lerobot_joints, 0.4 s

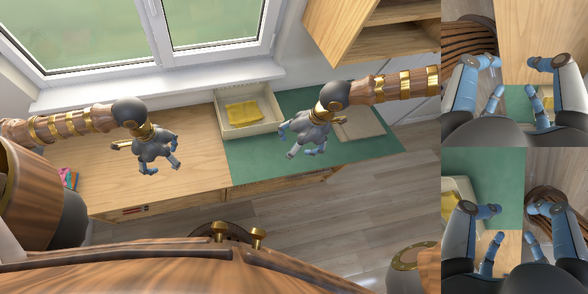R joints 50 106 -123 129 80 -52 -76, 513 -223 1101, 2 4 -100, -90 44 0, 79, tips 0 -50 179, 50 0 179, 0 49 179, -50 0 179. L joints 81 73 -113 147 62 -91 -46, 373 271 1100, 1 -4 -100, 42 91 -3, 80, tips 0 50 179, 49 0 179, 0 -50 179, -50 0 179. Torso joints 552. Base. Camera 99 11 1778, 46 7 -88, 15 -99 0
{"right_j1.pos": 49.7, "right_j2.pos": 105.6, "right_j3.pos": -123.2, "right_j4.pos": 129.0, "right_j5.pos": 80.1, "right_j6.pos": -51.9, "right_j7.pos": -76.0, "right_grip.pos": 41, "right_thumb_x.pos": 0.0, "right_thumb_y.pos": -49.7, "right_thumb_z.pos": 179.0, "right_index_x.pos": 49.7, "right_index_y.pos": 0.1, "right_index_z.pos": 178.7, "right_middle_x.pos": -0.2, "right_middle_y.pos": 49.3, "right_middle_z.pos": 179.2, "right_ring_x.pos": -49.8, "right_ring_y.pos": 0.4, "right_ring_z.pos": 178.8, "left_j1.pos": 81.4, "left_j2.pos": 72.6, "left_j3.pos": -112.6, "left_j4.pos": 147.3, "left_j5.pos": 61.8, "left_j6.pos": -90.8, "left_j7.pos": -46.1, "left_grip.pos": 41, "left_thumb_x.pos": 0.0, "left_thumb_y.pos": 49.7, "left_thumb_z.pos": 178.9, "left_index_x.pos": 49.5, "left_index_y.pos": -0.2, "left_index_z.pos": 179.1, "left_middle_x.pos": 0.2, "left_middle_y.pos": -49.6, "left_middle_z.pos": 178.9, "left_ring_x.pos": -49.5, "left_ring_y.pos": -0.3, "left_ring_z.pos": 179.2, "t1.pos": 552.3, "forward.pos": 0.0, "left.pos": 0.0, "turn_left.pos": 0.0}

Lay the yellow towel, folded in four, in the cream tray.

{"right_j1.pos": 49.5, "right_j2.pos": 105.6, "right_j3.pos": -123.0, "right_j4.pos": 129.3, "right_j5.pos": 79.9, "right_j6.pos": -52.1, "right_j7.pos": -75.4, "right_grip.pos": 40, "right_thumb_x.pos": 0.0, "right_thumb_y.pos": -49.6, "right_thumb_z.pos": 179.0, "right_index_x.pos": 49.8, "right_index_y.pos": 0.1, "right_index_z.pos": 178.7, "right_middle_x.pos": -0.2, "right_middle_y.pos": 48.6, "right_middle_z.pos": 179.2, "right_ring_x.pos": -49.9, "right_ring_y.pos": 0.4, "right_ring_z.pos": 178.7, "left_j1.pos": 82.0, "left_j2.pos": 72.7, "left_j3.pos": -112.8, "left_j4.pos": 147.5, "left_j5.pos": 61.7, "left_j6.pos": -90.6, "left_j7.pos": -46.4, "left_grip.pos": 41, "left_thumb_x.pos": 0.0, "left_thumb_y.pos": 49.6, "left_thumb_z.pos": 178.9, "left_index_x.pos": 49.6, "left_index_y.pos": -0.2, "left_index_z.pos": 179.1, "left_middle_x.pos": 0.2, "left_middle_y.pos": -49.7, "left_middle_z.pos": 178.9, "left_ring_x.pos": -49.7, "left_ring_y.pos": -0.3, "left_ring_z.pos": 179.1, "t1.pos": 552.3, "forward.pos": -5.8, "left.pos": 16.0, "turn_left.pos": -0.1}
